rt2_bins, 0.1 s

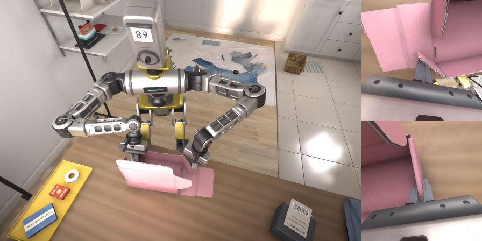R 402 -109 37, 46 -11 -88, -19 -98 2, 9. L 423 161 38, 5 -19 -98, -53 -84 13, 0. Base. Camera 834 91 850, -65 3 -76, 5 100 0

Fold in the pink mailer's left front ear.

0 128 128 128 128 128 128 255 132 119 129 115 131 112 255 128 128 128
